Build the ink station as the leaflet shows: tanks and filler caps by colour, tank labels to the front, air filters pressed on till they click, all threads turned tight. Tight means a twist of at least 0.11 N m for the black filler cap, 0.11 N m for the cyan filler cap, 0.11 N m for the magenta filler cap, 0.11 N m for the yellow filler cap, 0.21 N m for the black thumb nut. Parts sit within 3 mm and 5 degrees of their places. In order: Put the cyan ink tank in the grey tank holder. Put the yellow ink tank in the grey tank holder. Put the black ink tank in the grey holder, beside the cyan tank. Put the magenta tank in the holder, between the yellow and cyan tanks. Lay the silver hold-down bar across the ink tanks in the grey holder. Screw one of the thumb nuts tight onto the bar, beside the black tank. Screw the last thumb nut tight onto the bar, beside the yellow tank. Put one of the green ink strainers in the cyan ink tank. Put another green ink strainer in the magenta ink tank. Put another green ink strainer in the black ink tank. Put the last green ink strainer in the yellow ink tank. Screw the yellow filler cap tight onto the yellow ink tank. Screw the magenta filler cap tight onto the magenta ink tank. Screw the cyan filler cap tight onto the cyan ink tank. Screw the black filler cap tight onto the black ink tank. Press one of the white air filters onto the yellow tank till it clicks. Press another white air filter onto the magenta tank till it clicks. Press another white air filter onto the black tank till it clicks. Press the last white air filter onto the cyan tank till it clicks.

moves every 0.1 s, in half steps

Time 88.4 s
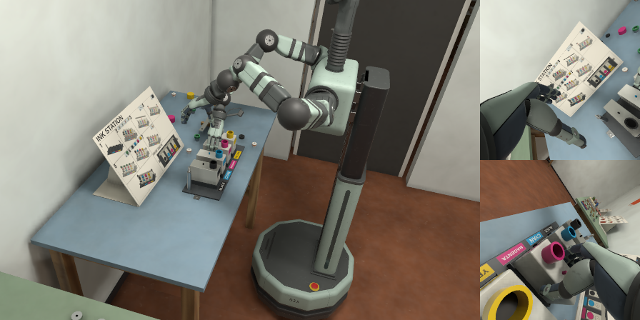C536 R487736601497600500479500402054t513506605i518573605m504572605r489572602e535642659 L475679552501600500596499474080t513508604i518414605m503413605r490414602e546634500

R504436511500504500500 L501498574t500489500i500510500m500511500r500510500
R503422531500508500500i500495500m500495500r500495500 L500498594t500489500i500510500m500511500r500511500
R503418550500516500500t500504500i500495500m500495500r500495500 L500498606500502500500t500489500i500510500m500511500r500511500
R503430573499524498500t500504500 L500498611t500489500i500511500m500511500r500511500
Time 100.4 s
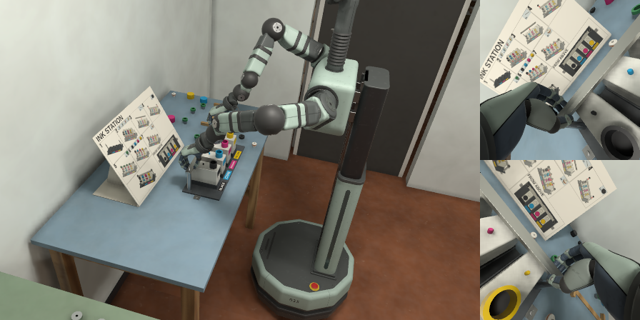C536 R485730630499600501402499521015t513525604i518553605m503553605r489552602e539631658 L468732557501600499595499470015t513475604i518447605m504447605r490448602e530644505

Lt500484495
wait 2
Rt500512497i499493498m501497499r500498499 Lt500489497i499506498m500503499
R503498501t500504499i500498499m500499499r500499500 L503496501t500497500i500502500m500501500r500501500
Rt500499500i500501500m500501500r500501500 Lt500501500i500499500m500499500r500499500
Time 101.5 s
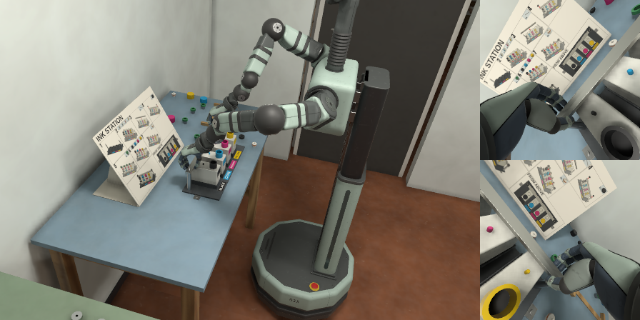C536 R485730631499600501402499521022t513522604i518556605m503556605r489555602e539631658 L468732557501600499595499470022t513479604i518443606m504444606r489444602e530644506

R503486503i500505500 L503490501t500505500
R507472512t499497500 L504480501t500502500
R514450531 L504466501
R523434551500502500500m500501500 L505456502
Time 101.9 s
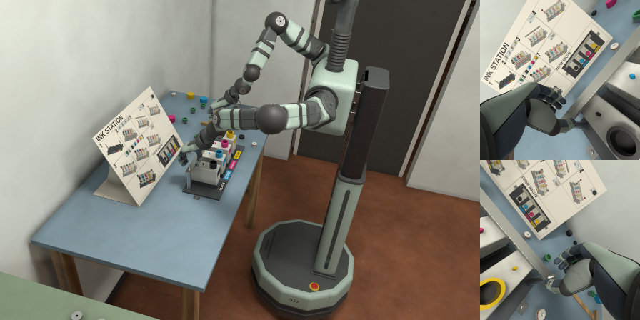C536 R487722635499600501402499521030t513518604i518560605m503560605r489561602e542626662 L468727557501600500595499470030t513482604i518439606m504440606r489439602e532643505

R531430567 L503452503
R536436581 L503458501e509492497
R537448591500502500500 L503470501m499500500
R539464594 L503482501
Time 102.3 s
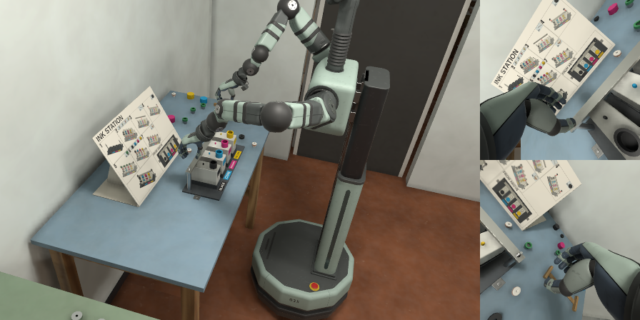C536 R494710653499600500403499523031t513517604i518560605m503561605r489561602e554614677 L468719557501600500595499470029t513482604i518439606m504440606r489439602e534641504

R540482598499502498500
R541494602
R542498604500502500500e554508591
R542498604e563514590
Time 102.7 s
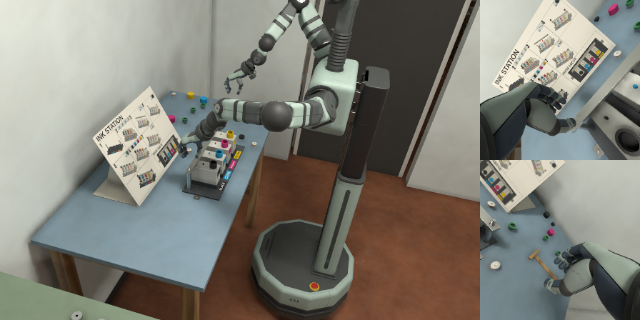C536 R503709676499600500403499524031t512517604i518560605m503561605r489561602e566612697 L468719557501600500595499470029t513482604i518439606m503440606r489439602e535640504

R544500603500502500500e571520585 L503498501
R543498601500504500500e577526578
R543498599
R543500599
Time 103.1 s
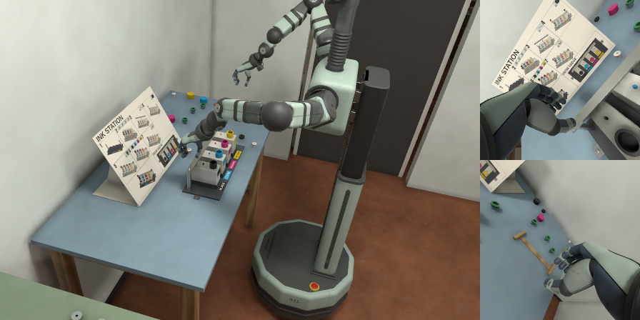C536 R513709698499600500403500526031t512517604i518560605m503561605r489561602e584618715 L468719557501600500595499470029t513482604i518439606m503440606r489439602e535640504

R544500603502502499500
R540498598502504499500
R535498585
R529500568
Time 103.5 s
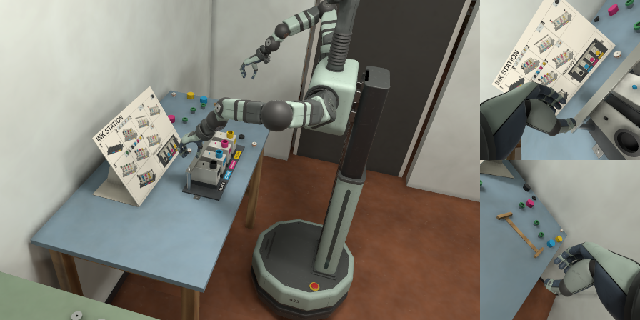C536 R521709718500600500404500527031t512518604i518560605m503561605r489561602e603627726 L468719558501600499595499470029t513482604i518439606m503440606r489439602e535640504

R521500546e536530517
R513498525
R506498511
hold
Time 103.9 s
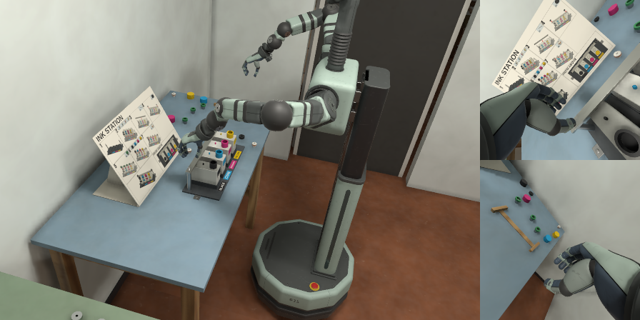C536 R523709723500600500404500527031t512518604i518560605m503561605r489561602e609631728 L468719558501600499595499470029t513482604i518439606m503440606r489439602e534640504

hold
hold
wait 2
R503498497
R502498495 L501500497
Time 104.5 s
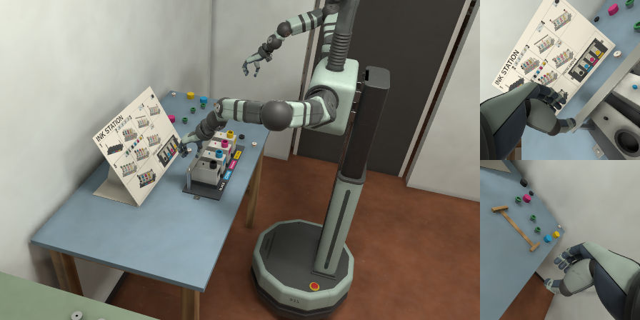C536 R523709723500600500404500527031t512518604i518560605m503561605r489561602e609631728 L468719558501600499595499470029t513482604i518439606m503440606r489439602e534640504

hold
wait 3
Lt500502500i500497500m500499500
L504498499t500510501i500489501m501492501r500508496
Lt500520501i501480501m501482501r501520485
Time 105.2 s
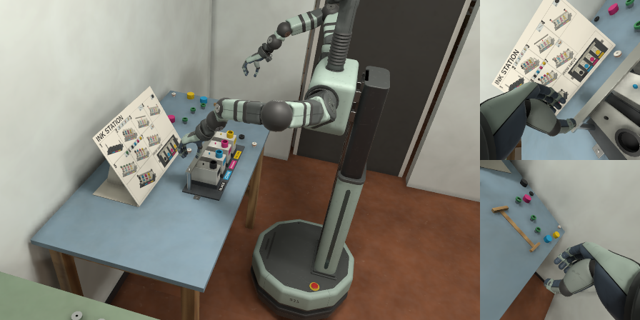C536 R523709723500600500404500527031t512518604i518560605m503561605r489561602e609631728 L468719557501600499595499470034t513484605i518436606m503438606r489440601e535640504

Lt500524499i502479499m502475500r502526468
Lt500520498i502483497m502478499r502519459
Li501491497r501509472
Lr500500485
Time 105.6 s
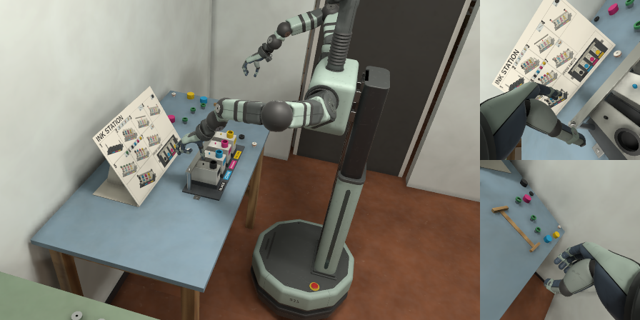C536 R523709723500600500404500527031t512518604i518560605m503561605r489561602e609631728 L468719557501600499595499470080t513509604i520416606m505412606r492467561e535640504

Lr500499495
hold
L505498507
L511498517500502500500t500495501i500499499m500501499
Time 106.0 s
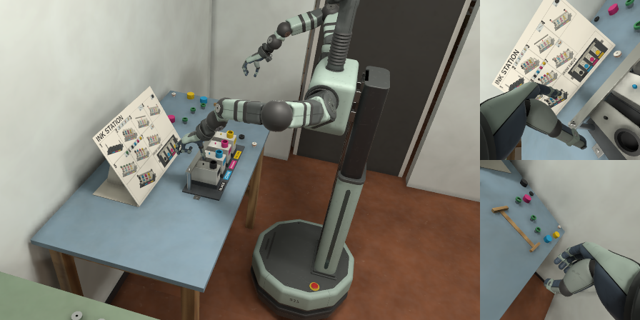C536 R523709723500600500404500527031t512518604i518560605m503561605r489561602e609631728 L468719558501600499595499470080t513510603i520415606m506411606r491466556e534640504

L521500535500506500500t500492501i500502500m500504500
L531500555500510500500t500489501i500505500m500508500
L541498572500512500500t500489500i500507499m500510500
L545498584500512500500t500489500m500511500
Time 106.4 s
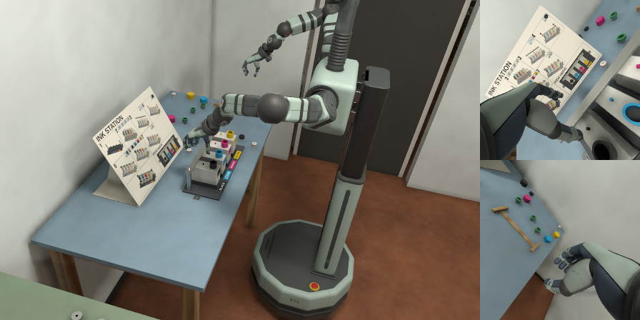C536 R523709723500600500404500527031t512518604i518560605m503561605r489561602e609631728 L474719569501600499593499464067t513499605i519422607m505418605r491466556e531636509

L550500590500512500500t500489500m500511500
L550498590500514500500t500494500i501503499m500511500e462474565
L550498590500514500500t500495500i501504500m500505500
L552500590500514500500i500505500m500505500
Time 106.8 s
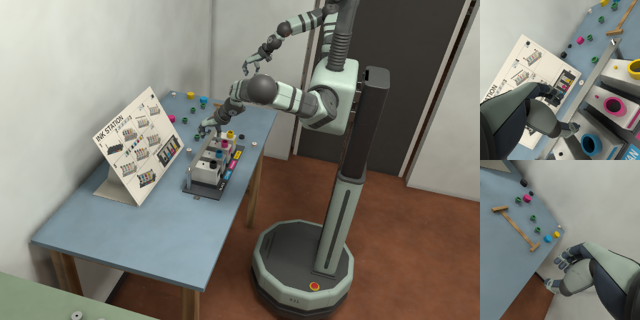C536 R523709723500600500404500527031t512518604i518560605m503561605r489561602e609631728 L485719590500600499589499455048t513490605i520427605m505430605r491466556e522629524

L549500588502514499500i500505500m500503500
L549498588502514499500i500505500
L550498590500514500500t500499500i500501500
L549498588500514500500t500491499i500503500m500504499r500500498e488486596
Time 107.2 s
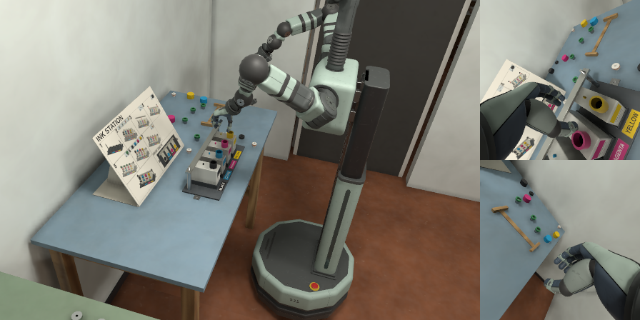C536 R523709723500600500404500527031t512518604i518560605m503561605r489561602e609631728 L494719607501600499584499446043t513488605i520432605m505433605r491466556e517623545

L549502588500514500500t500501500i500501500m500501500r500500499e491498593
L549510587500514500500t500501500i500502500
L545522584502514499500m500498500
L544536580503512501500t500502500m500499500
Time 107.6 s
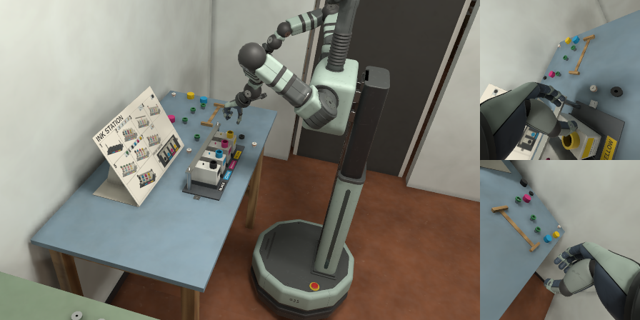C536 R523709723500600500404500527031t512518604i518560605m503561605r489561602e609631728 L506721630501600499577499437041t513487604i520433605m505434605r491466555e516624567

L542550574501512502500
L540562568500510500500
L533566556502508499500
L524560542502508499500
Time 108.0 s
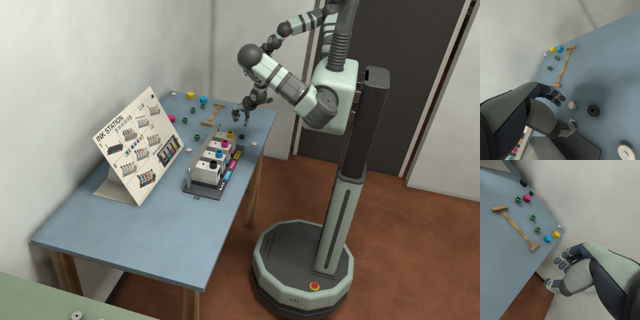C536 R523710723500600500404500527031t512518604i518560605m503561605r489561602e609631728 L514735646500600499572499431042t513488604i520433605m505433605r491466555e516633586

R502498495 L515546524
L507528508e494532517
L504512499
hold
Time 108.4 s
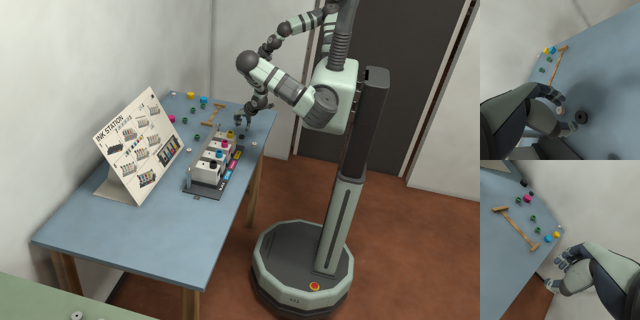C536 R523709723500600500404500527031t512518604i518560605m503561605r489561602e609631728 L516742649501600499571499429042t513488604i520433605m505433605r491466555e515640591

L501500497
hold
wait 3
L501498496
hold
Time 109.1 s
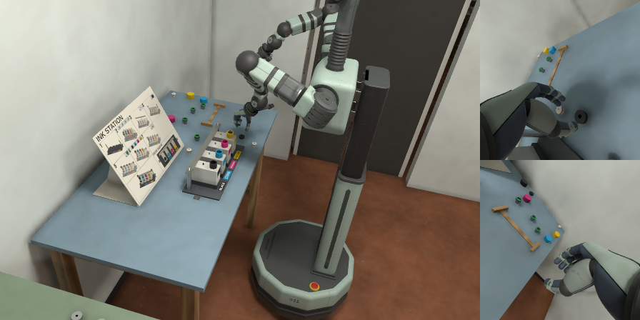C536 R523710723500600500404500527031t512518604i518560605m503561605r489561602e609631728 L516742649501600499571499429042t513488604i520433605m505433605r491466555e515640591

hold
L501508497
L501520497
L501534497
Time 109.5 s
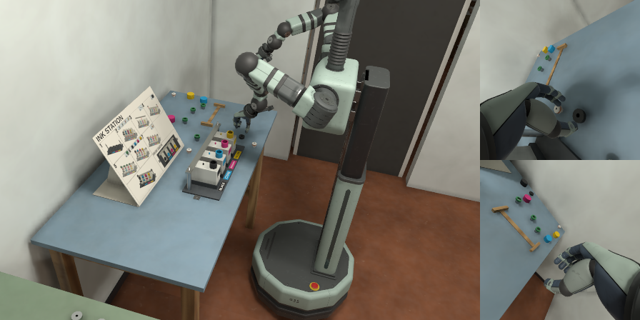C536 R523710723500600500404500527031t512518604i518560605m503561605r489561602e609631728 L516745649501600499571499429042t513488604i520433605m505433605r491466555e514642592

L503544497t500498500i500502500m500502500
L501540497501500502500t500495500i500505500m500505500
L501532497t500491500i500509500m500508500
L501520497t500489500i500505500m500510500
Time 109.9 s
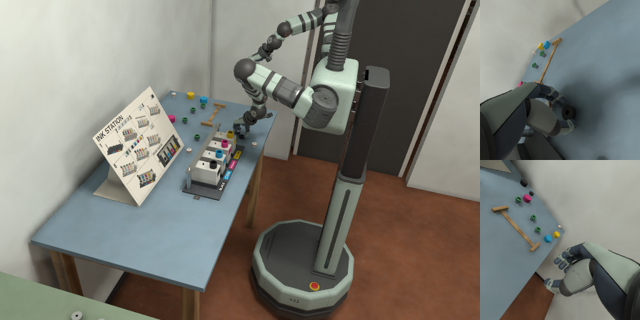C536 R523710723500600500404500527031t512518604i518560605m503561605r489561602e609631728 L516753649500600499571500429030t513482604i520440606m505439605r491466555e514649594

L503510497t500496500i500506500m500505500
Lt500497500i500505500m500504500
L502500499t500495499i500504499m500503499
Lt502483495i499507498m500508497r500500498
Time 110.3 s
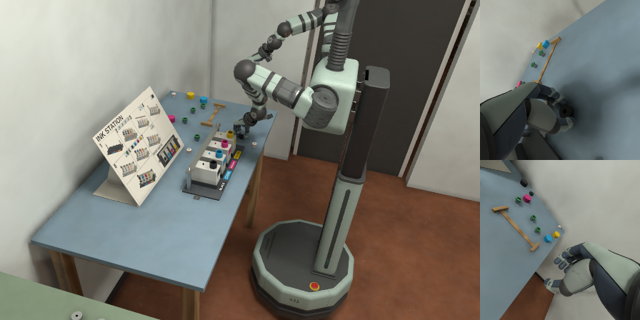C536 R523710723500600500404500527031t512518604i518560605m503561605r489561602e609631728 L516754649500600500571500429022t512479605i520444605m505444605r491466555e513650594

Lt503473490i498511496m499512495
Lr500500498
Li498513496m499512495r500500498
Lt502478492r500500498
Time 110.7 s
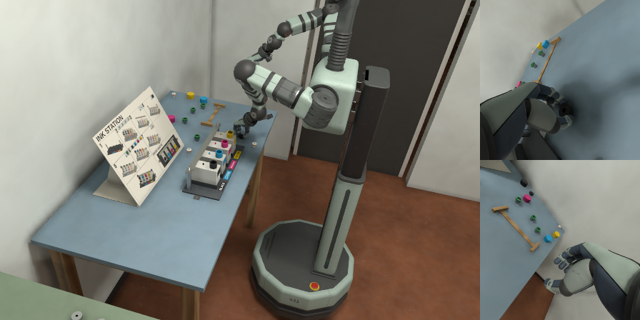C536 R523710723500600500404500527031t512518604i518560605m503561605r489561602e609631728 L516754649500600500571500429019t513476604i520443605m504445605r492466552e513650595

Lt502480493i498512497m501511496r500500498
L501496497t501483495i498510498m501509497r500500498
L501490497t501484495m501508497r500500498
L501478497t501486496i499508498m500507498r500500498
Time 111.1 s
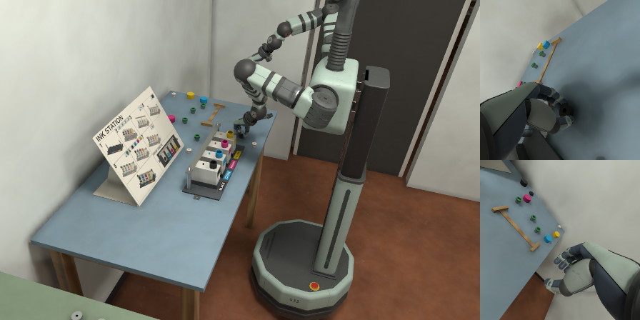C536 R523710723500600500404500527031t512518604i518560605m503561605r489561602e609631728 L516753649500600500571500429020t513477604i520444606m505444605r492466550e514649594

L501458496t501491498i499505499m500505499r500499498
L498440490500496500500t500492498m500504499r500499498
L491422476500486500500t500493498
L483412459500474500500i500504499m500504499r500499499
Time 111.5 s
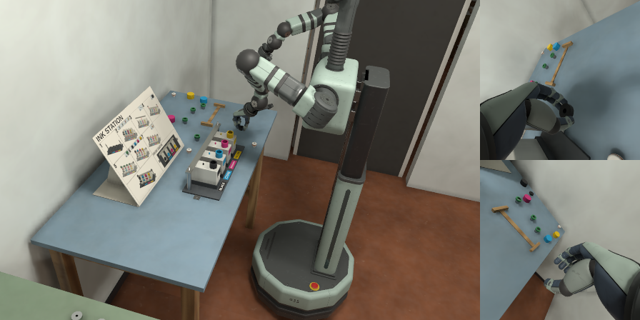C536 R523710723500600500404500527031t512518604i518560605m503561605r489561602e609631728 L514739645500600500576500435021t512478604i520444606m505444605r492465548e515639591

L472412440500460500500e515434460
L463418422500446500500t501491498i499505498m500505498
L457434411500438500500t502488497i499506498m500506497
L453452406500436500500t502486496m500507497
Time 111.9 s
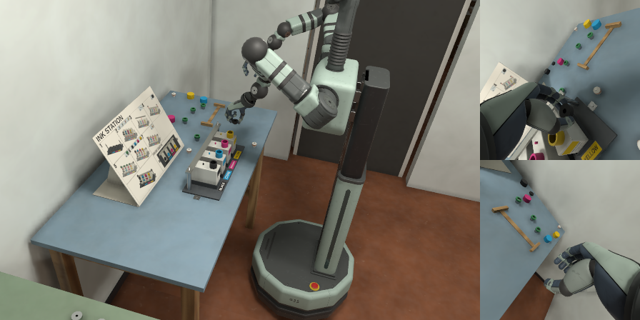C536 R523709723500600500404500527031t512518604i518560605m503561605r489561602e609631728 L505722628500600500596500471021t512478604i520444605m505445605r491464547e519625582

L452472405500434500500t502483495i499508498m500507497
L452486403498434501500t502481494i499509497m500508497
L452496403498434501500
L454500404500434500500e499494481
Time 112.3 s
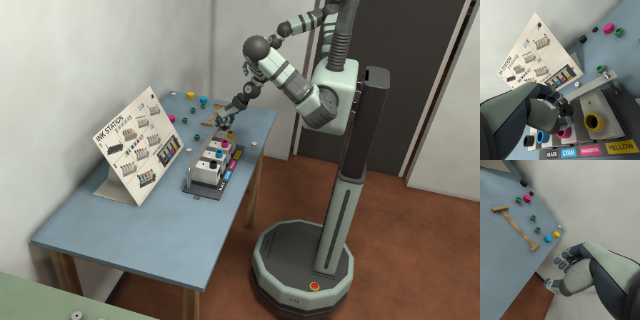C536 R523710723500600500404500527031t512518604i518560605m503561605r489561602e609631728 L495720607500600500598500521020t513477604i521444605m506445605r491464547e520621575

L454500404500434500500t502484495i498508498m499507497e497496480
L453498406500436500500t501486496i498507498m499506498e493502475
L454500404500436500500t501488497i498506499r500500499e498498482
L452498405500434500500m500505498
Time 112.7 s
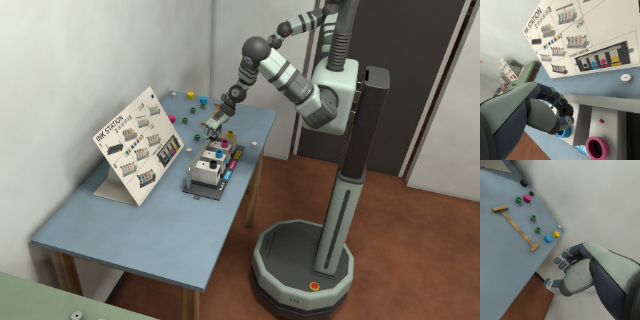C536 R523709723500600500404500527031t512518604i518560605m503561605r489561602e609631728 L484720586500600500576500565020t513477604i520444605m504445605r491464547e519620570

L452498405500434500500m501506498
L454500404499436498500t501489497m501505498e488512485
L455500406498436501500e488514491
L454498408499436503500i499506498e482526485
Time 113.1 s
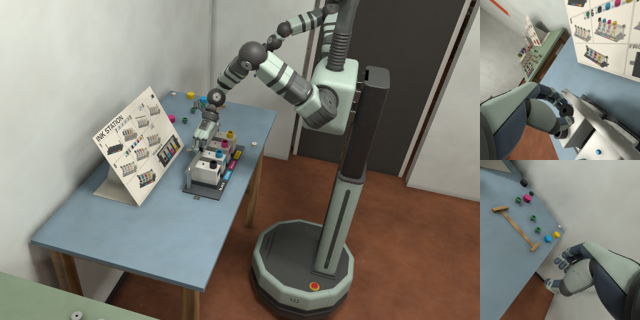C536 R523710723500600500404500527031t512518604i518560605m503561605r489561602e609631728 L473720566500600499534500594020t513477604i520444605m505444605r491464546e517622565

L461500416500444500500e481530488
L467502427500452500500e484526502
L477508449500468500500t501486496i499507498m500506498e486524509
L487512471500480500500t502483495i499509498m499508497
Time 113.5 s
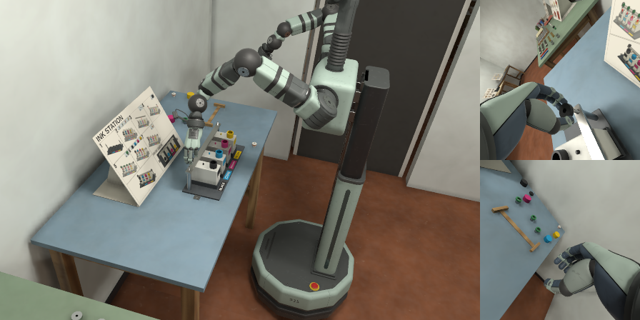C536 R523710723500600500404500527031t512518604i518560605m503561605r489561602e609631728 L467721552501600500503500600020t512477604i520444605m506445605r491464546e513627564

L495510487t502484496i499508498
Lt502488497i499507498m500506498
hold
Lt501489497i498506498
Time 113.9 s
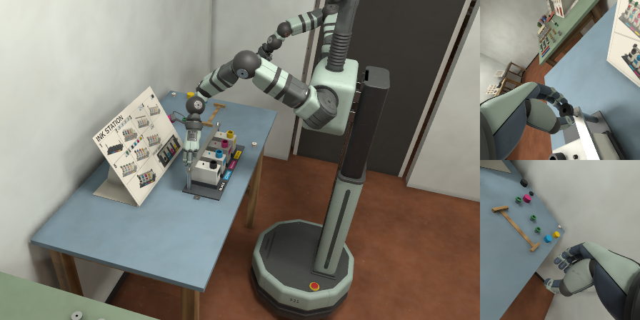C536 R523710723500600500404500527031t512518604i518560605m503561605r489561602e609631728 L466722551501600499501501600020t513477604i521444605m505445605r491464546e512629564

Lm500505498
Lt501489497
hold
Lt501488497
Lt501487496i499507498m500506498
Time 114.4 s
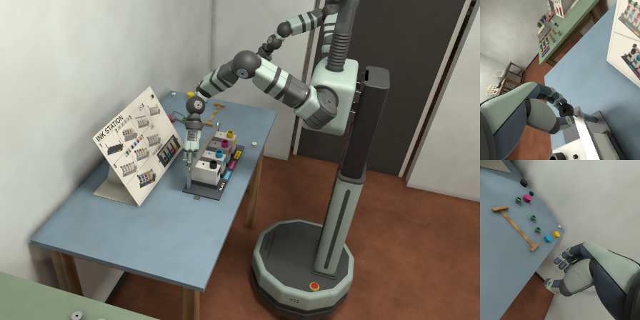C536 R523710723500600500404500527031t512518604i518560605m503561605r489561602e609631728 L466722552501600499501501600020t513477604i520443605m505445605r491464546e512629564

hold
hold
L503500497
Lt501486496i499508498m500507498
L503504497t501485496
